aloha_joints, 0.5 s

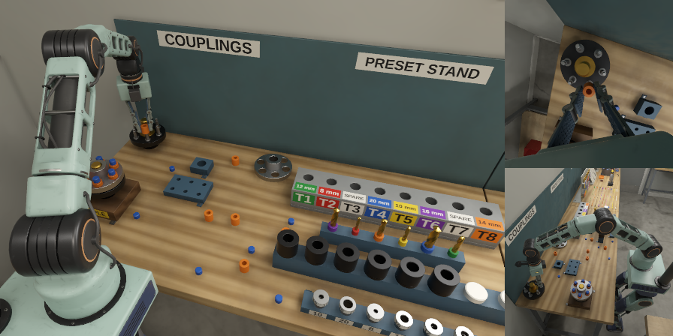R joints -20 52 0 64 1 61 -12, 639 230 117, 5 4 -100, 52 -85 0, 24. Torso joints 406. Base. Camera -225 -414 797, 72 21 -66, 28 -96 -1
[-0.356, 0.901, -0.003, 1.116, 0.021, 1.062, -0.205, 0.18, 0.406, 0.000, 0.000, 0.000]

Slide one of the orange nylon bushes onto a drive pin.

[-0.356, 0.911, -0.003, 1.133, 0.020, 1.031, -0.205, 0.11, 0.406, 0.000, 0.000, 0.000]
